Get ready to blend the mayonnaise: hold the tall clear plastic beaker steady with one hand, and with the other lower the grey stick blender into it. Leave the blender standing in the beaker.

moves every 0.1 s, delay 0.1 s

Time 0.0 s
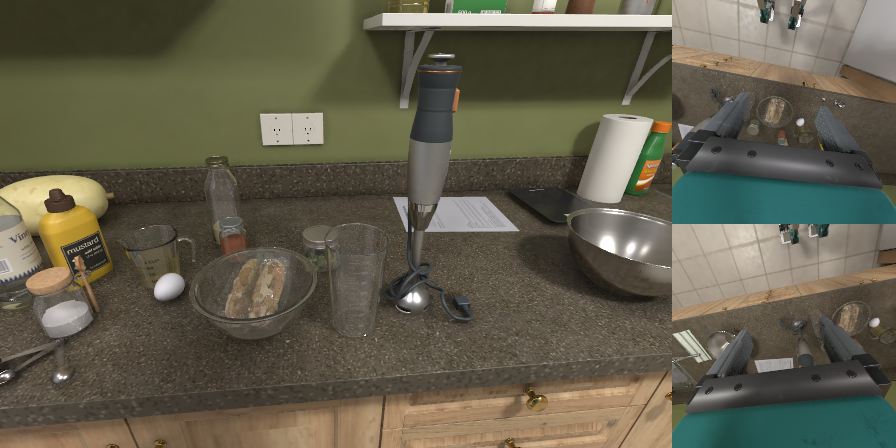C527 R550485318500600500401500490094e583465262 L475490302500600500401500489094e429463251

hold
R495500507501501503500 L504508503500498497500e493504505
R487500518502502507500e501508518 L509520509501496492500e483509511
R483500527502504511500e502513528 L513529514501493487500e479510510
R483501531502505514500e503515530 L515534516501492485500e481508504
R486501530502505515500e502515526 L517535514501491484500e482508503
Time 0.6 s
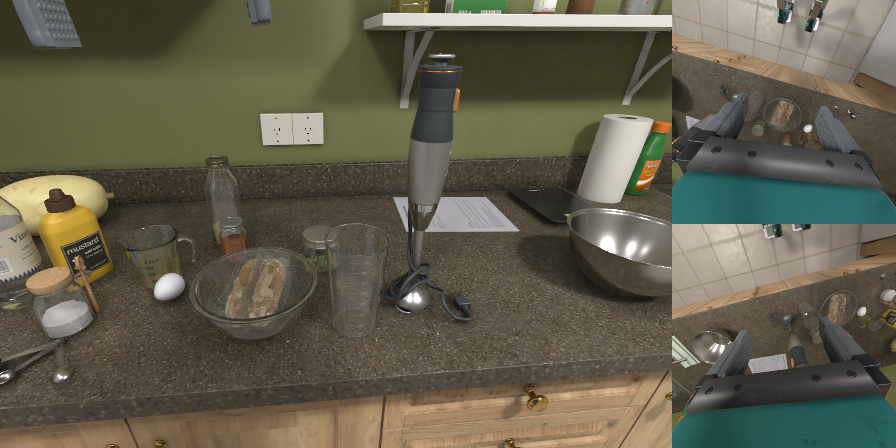C527 R543485328485599503401485495094e584469272 L481502307517599502403517481094e422466254

R490502528500505515500e500512520 L517534513500491484500e481510505
R493503527499505515500 L515533513500490484500e481511507
R496503526498506515500 L515533513500490484500e482512507
R500503522497506515500 L515532511499490484500e483513507
R502504520497505515500 L515531510499490484500e485514507
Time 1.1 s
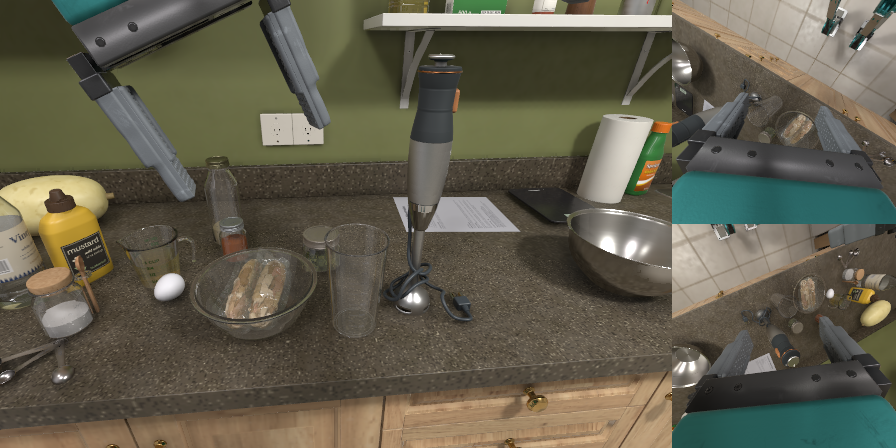C527 R540486342458591503409458506094e584476282 L489520314544589508418544463094e412473258

R504505519496505515500 L514529509499490484500e486513508
R505506517495506514500 L513528509498489485500
R506506515494506514500 L512528508497489485500
R508507514494506513500 L512528508497489485500
R509508513493506513500 L511526507498489486500
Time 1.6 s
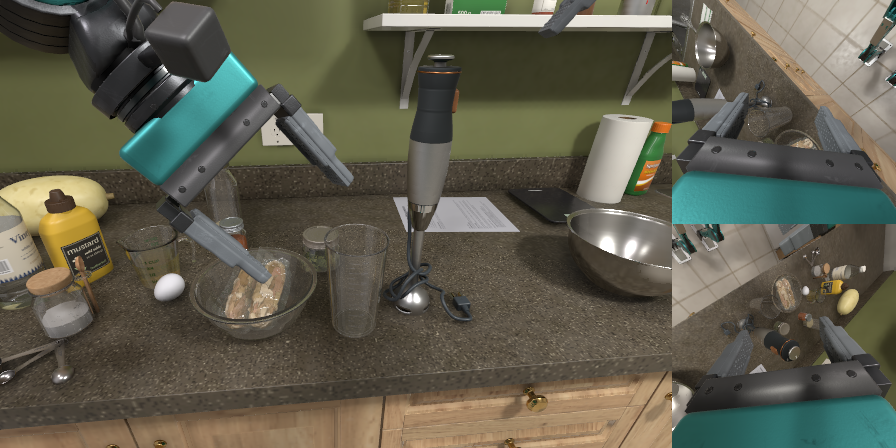C527 R543489351436577501425437520094e589484288 L497536318566574516443562447094e405480264

R509508512493506513500 L511525506497489486500
R509508510492506513500 L511523506497489486500
R509508509492506512500 L510523506497488486500
R509509508492507512500 L508522506496488486500
R509509507492507512500 L508521505496488487500
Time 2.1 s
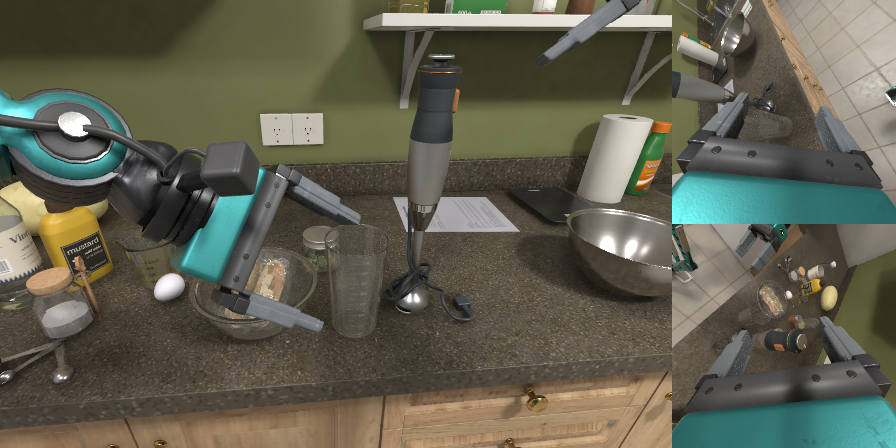C527 R548494357419559499445426539094e596492291 L502549322578556528474570433094e402489270

R509510507491507511500 L508521505496487487500
R508510507491507511500 L508520505496487487500
R507510506491507511500 L507519505496487488500
R507510504491507511500 L507518504496487488500e500527517
R507511504491508511500 L506517504496487488500e500532517
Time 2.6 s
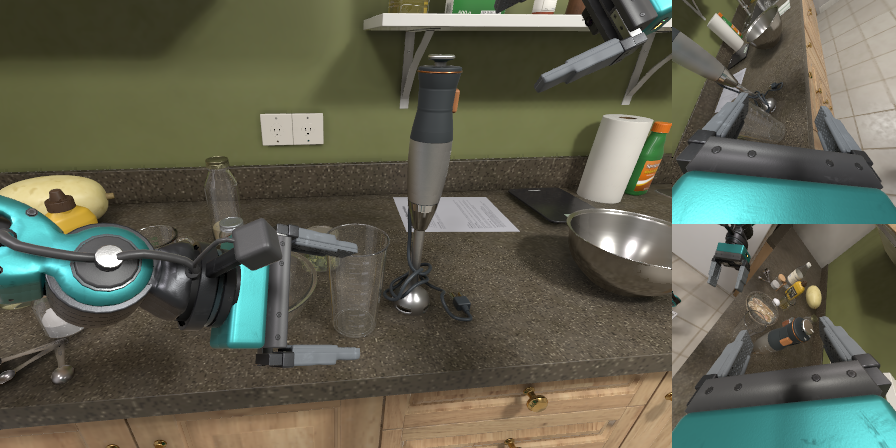C527 R552499360409541502468425558094e605501289 L507560324581539544508567426094e402501279

R506512504491508510500 L505516505496487488500e501530516
R505512504491508510500 L505515505497487488500
R505512503491508510500 L505515504496486488500
R504513503490509510500e515510488 L505514504496486489500
R503513503490509510500 L504513504496486489500
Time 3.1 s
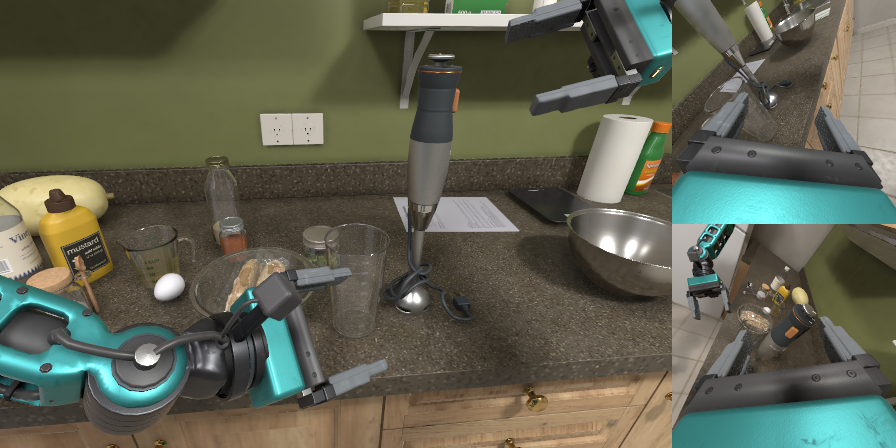C527 R555506362404524511492433574094e614508284 L509568327574526562541556428094e405517288

R502512502491508510500 L503513505496486489500
R501513502491509509500 L502512505496485489500
R500513501491509509500 L502511505497485490500
R500514501491509509500 L502511505497485490500
R499515501491509509500 L502510506497485490500
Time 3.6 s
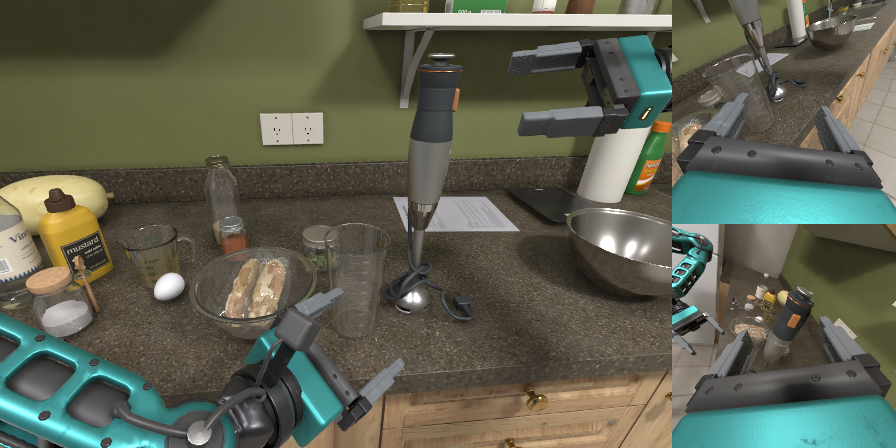C527 R555513363404509525517448584094e621514277 L511575330559517579569540440094e412534294

R498515501490509508500 L501509506497485490500
R497515500490510508500 L501508506497485491500
R495515500491510508500 L501507506497484491500
R495515500491510509500 L501507506498484491500
R495516500491510508500 L500507506498484491500e523522502
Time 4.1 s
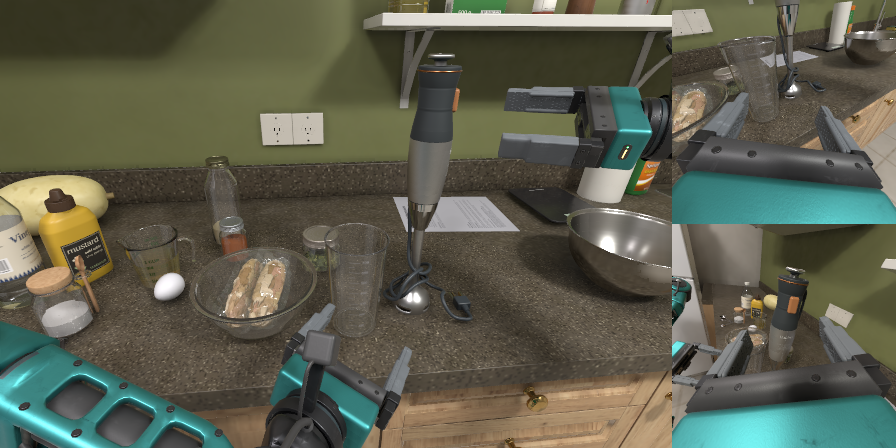C527 R553521364409500542539468586094e626521271 L511579333536513592590523462094e423549296

R493516500491510508500 L499506507498484491500e524519501
R492516499491510508500 L500505507498484492500
R491517499491511508500 L499504508498484492500
R491517499491511507500 L499503508499483492500
R490516499492510506500 L499503508499484493500
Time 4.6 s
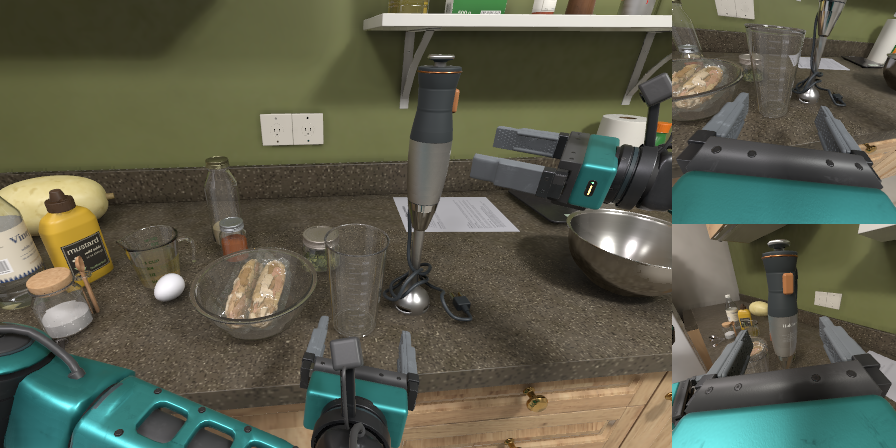C527 R548531363420496560560490580094e629526267 L511582337507512599599506492094e436560296

R491514499493509506500 L499503507499486494500
R494510499495506504500 L499502505500491496500
R498504499
L500500500500499500500
hold
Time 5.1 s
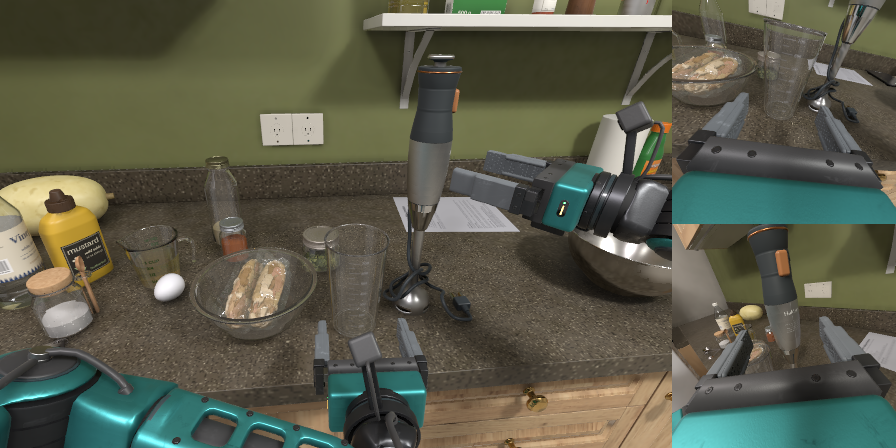C527 R546535363426497567567500574094e629530266 L510583339494513599600500506094e442563295

hold
hold
R498500502 L500500503
R489500510 L499504517
R479501518 L498508533
R473501523 L497509543
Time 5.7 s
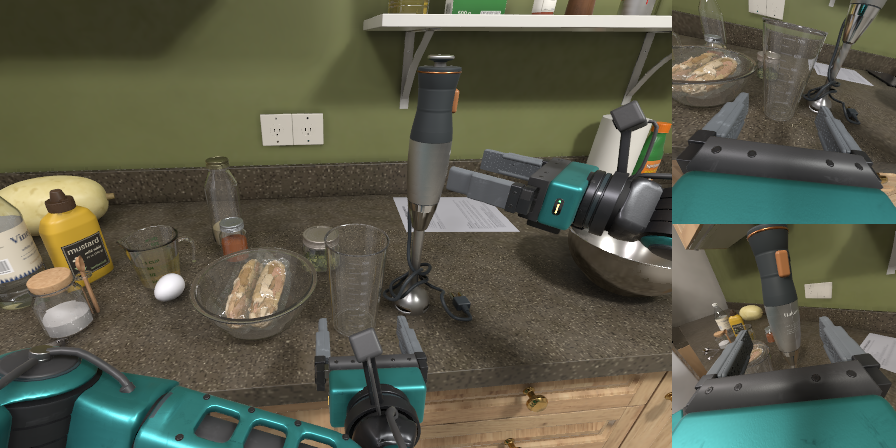C527 R543535366426496567567500574094e627531272 L510584345494513599600501506094e441563296

R473500524 L498507544
R478500521 L498504539
R483500516 L499501531
R488499511 L499499522
R492499508 L500499514
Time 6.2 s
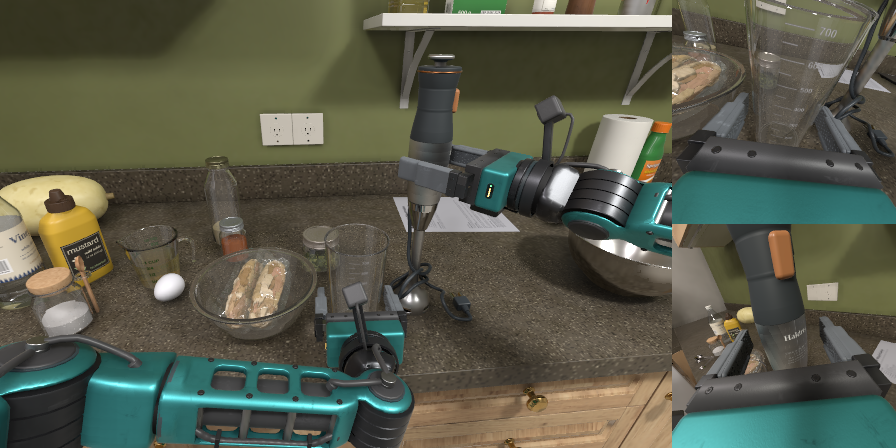C527 R530535376425497567567500575094e619534284 L509587365494513599600501506094e442561296

R496500504 L500500507
hold
L500500500
R500500499500500500460 L500500500500500500485
R500500500499500500460
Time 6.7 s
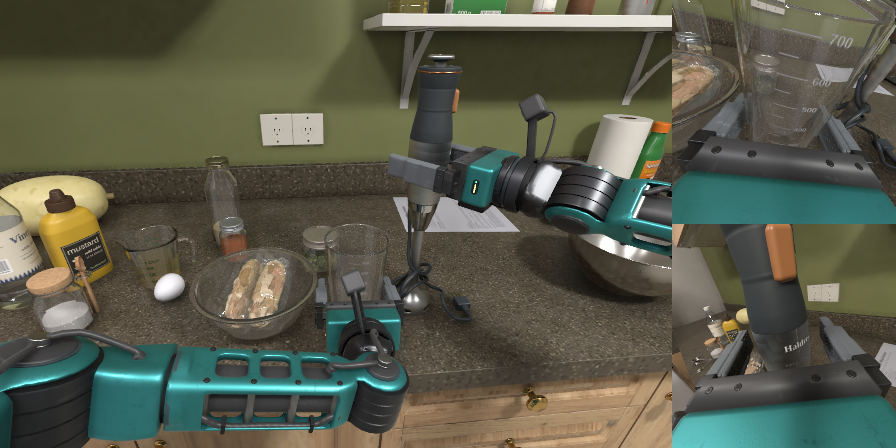C527 R529535378426497567567500574094e618535285 L509587368494513599600500506094e443561297

R500500500500500500460
R500500500500500500460
R500500500500500500460
R500499500500500500460
R500500500500500500490
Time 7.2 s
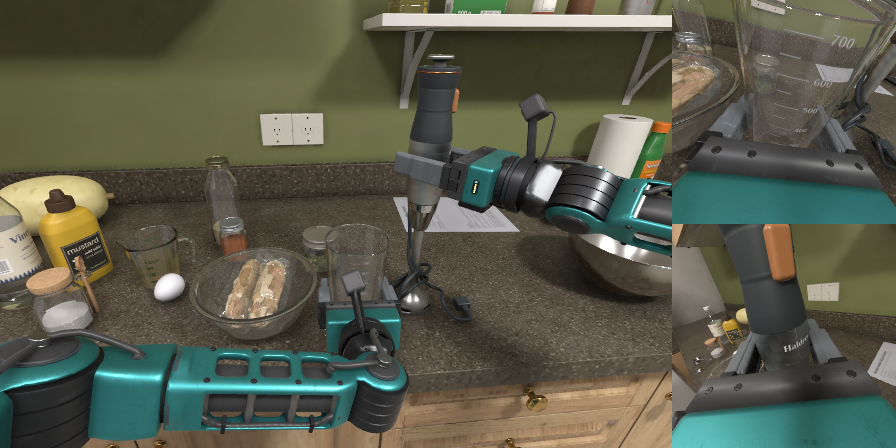C527 R529535378426497567567500574062e618534285 L509586368494513599600500506085e443561297

R500500500500500500490
R499500500500500500490
hold
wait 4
R500493500
R501485500
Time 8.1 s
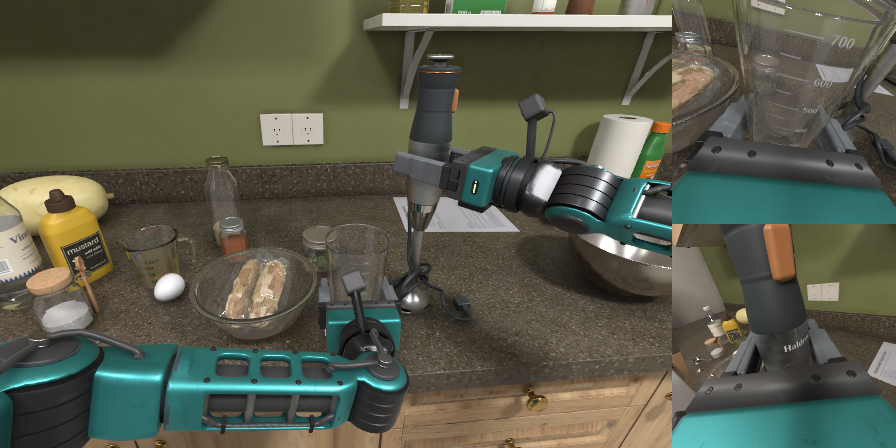C527 R529535378426497567567500574061e618534286 L509586368494513599600500506085e443561297

R503473500
R504465501e499467498
R504457502e497459497 Le500497501
R503452501501500500500e495455494
R503449501e492455493
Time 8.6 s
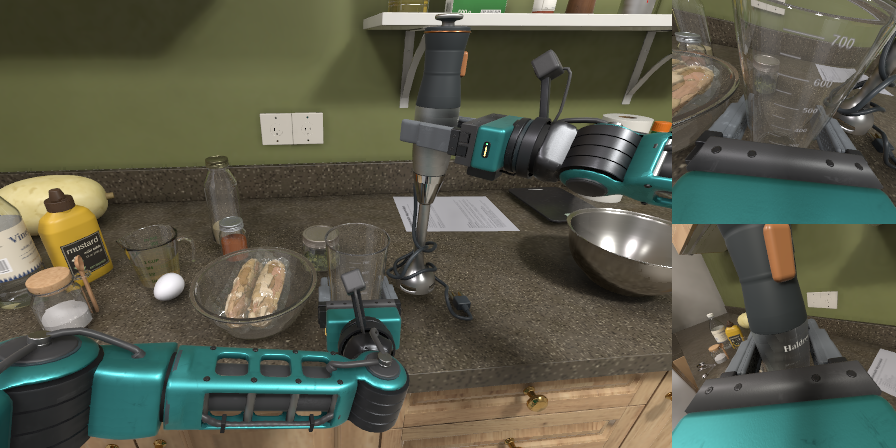C527 R530520379426497567567501574061e617516284 L509586367494513599600500506085e443560297

R501448500e489456492
R500447500e486456490
R501449500e484458489
R501454500e486467491
R501461499e489478493
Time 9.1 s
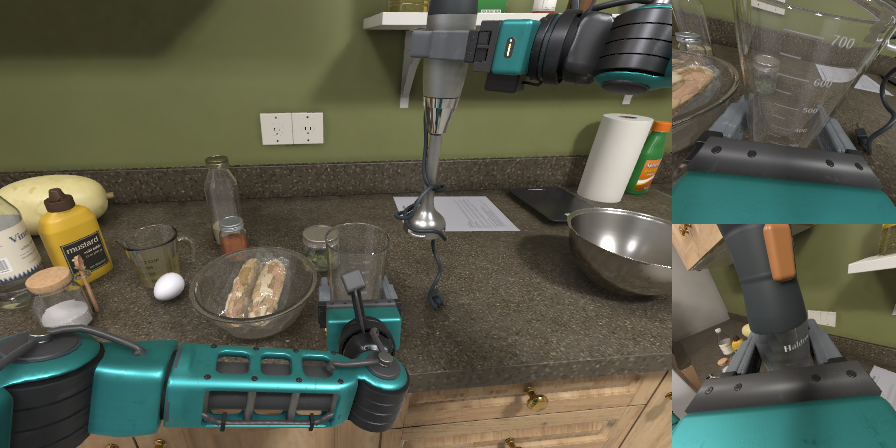C527 R531494379426497567567500574061e609493279 L509586368494513599600500506085e443560297

R500477499e494489496
R500491500e498497499
hold
hold
hold
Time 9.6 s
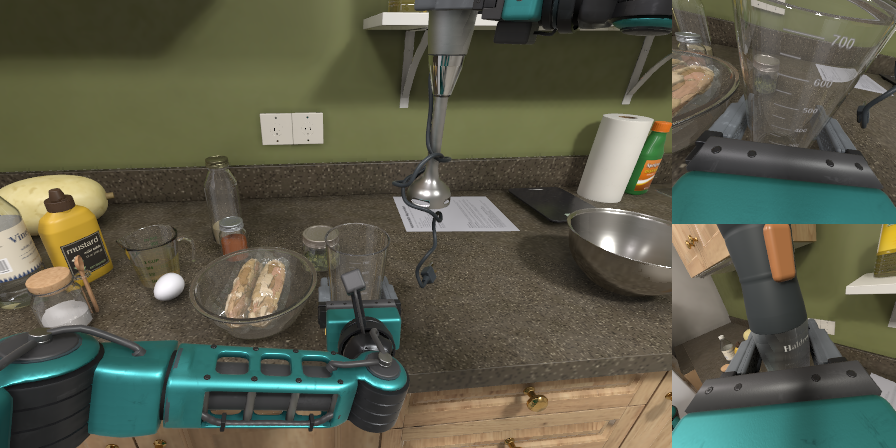C527 R531486379426497567567500574061e608491278 L509586367494513599600500506085e443560297

hold
hold
hold
R499498499
hold
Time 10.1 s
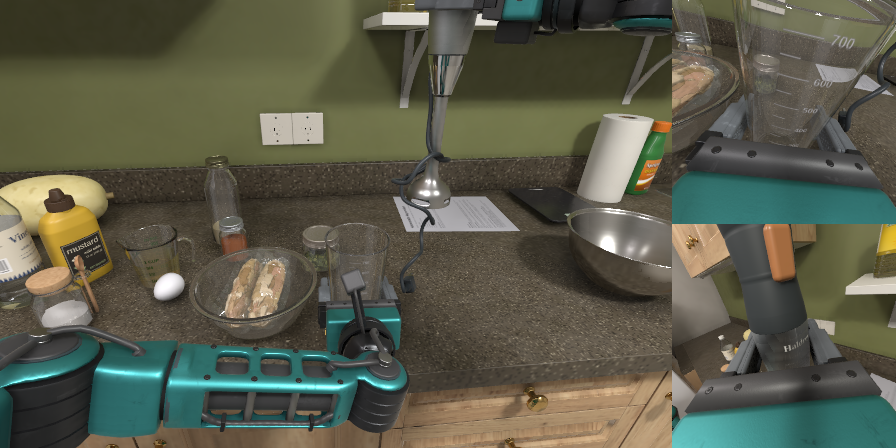C527 R531486379426497567567500574061e608491278 L509586367494513599600500506085e443560297

R500498499
hold
hold
hold
hold
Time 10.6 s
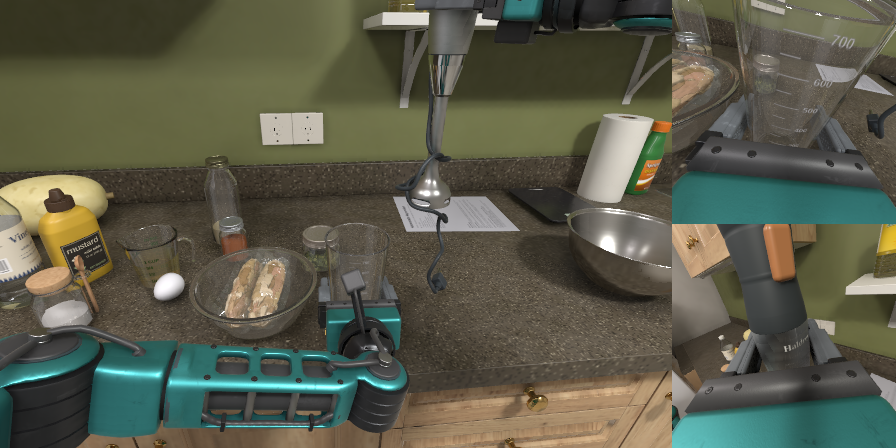C527 R531486379426497567567500574061e608491278 L509586367494513599600500506085e443560297

hold
hold
hold
hold
hold
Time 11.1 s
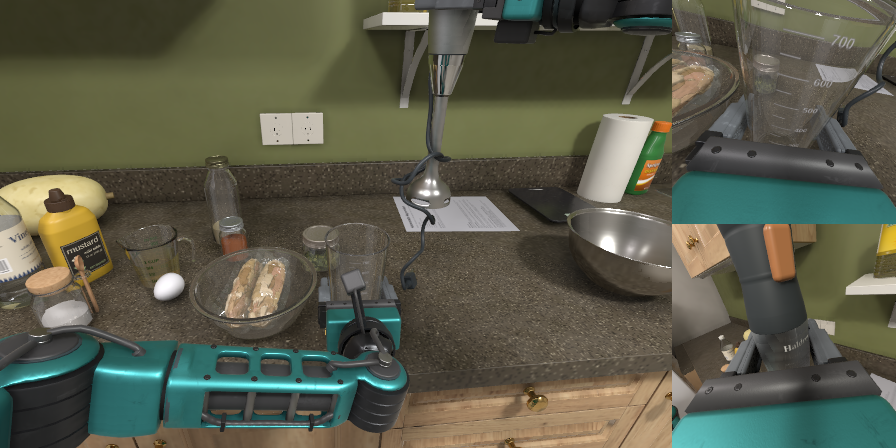C527 R531486379426497567567500574061e608491278 L509586367494513599600500506085e443560297

hold
hold
hold
hold
hold
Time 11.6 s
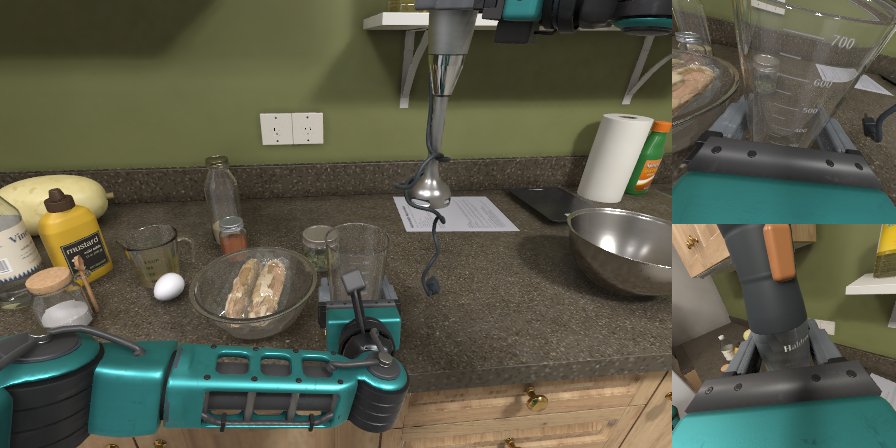C527 R531486379426497567567500574061e608491278 L509586367494513599600500506085e443560297

hold
hold
hold
hold
hold
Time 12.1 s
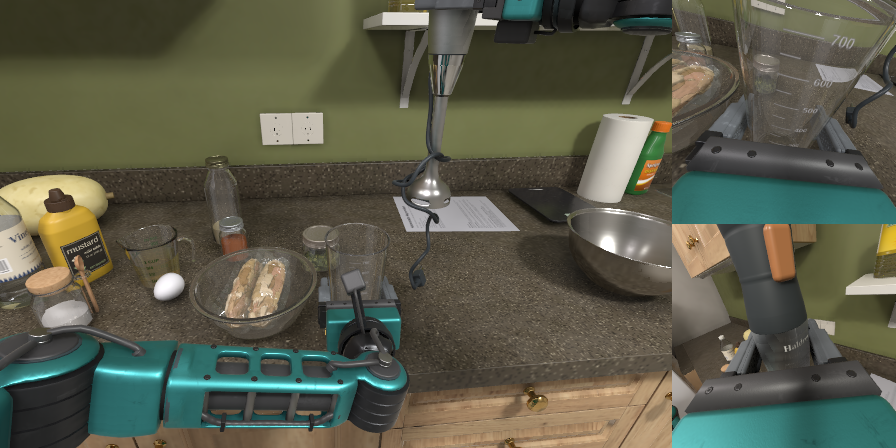C527 R531486379426497567567500574061e608491278 L509586367494513599600500506085e443560297

hold
hold
hold
hold
hold
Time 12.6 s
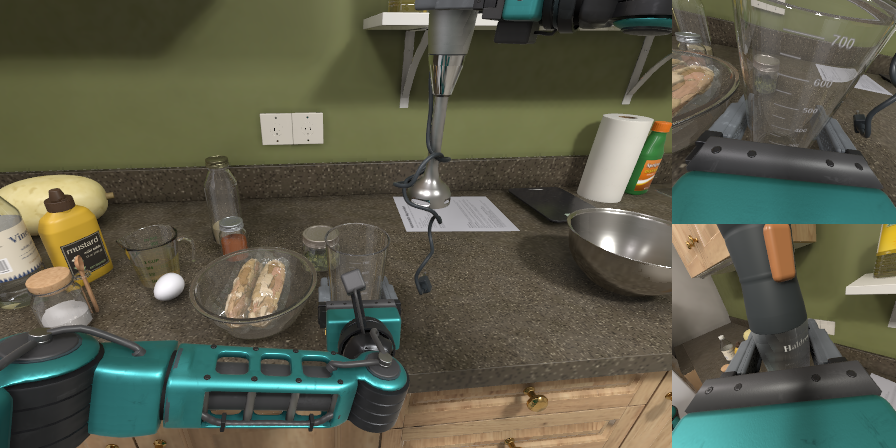C527 R531486379426497567567500574061e608491278 L509586367494513599600500506085e443560297

hold
hold
hold
hold
hold
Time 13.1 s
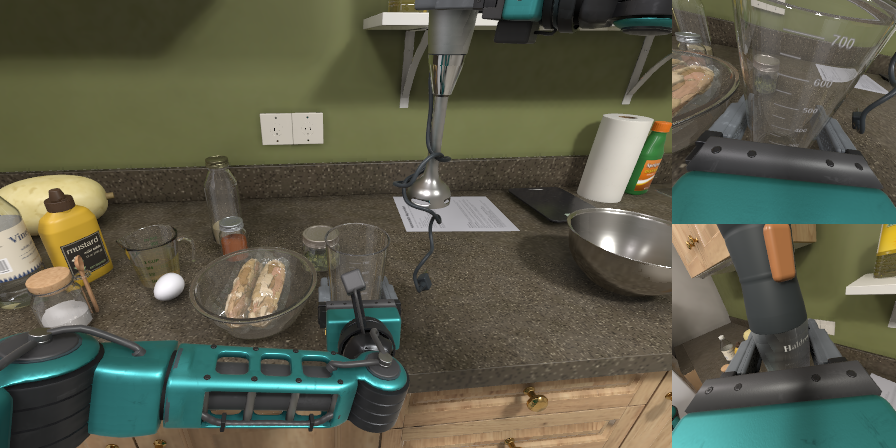C527 R531486379426497567567500574061e608491278 L509586367494513599600500506085e443560297

hold
hold
hold
hold
hold
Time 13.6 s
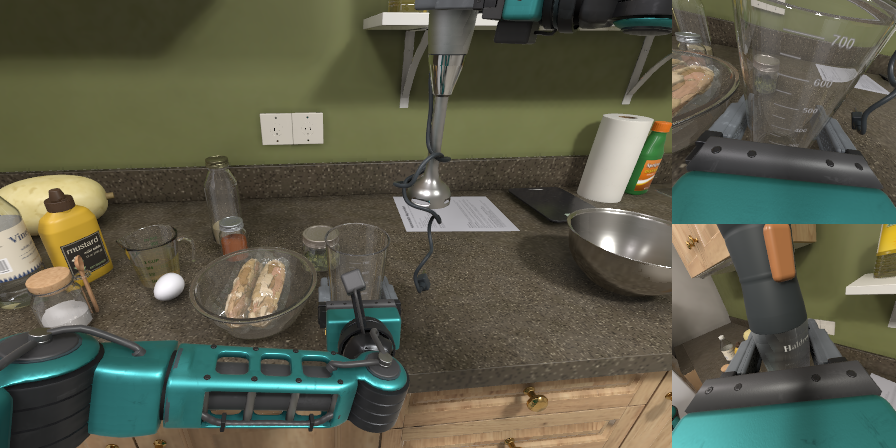C527 R531486379426497567567500574061e608491278 L509586367494513599600500506085e443560297

hold
R499499494500494500500
R497501488500488500500
R497502485500484500500e505511505
R497504484500482500500e506517509
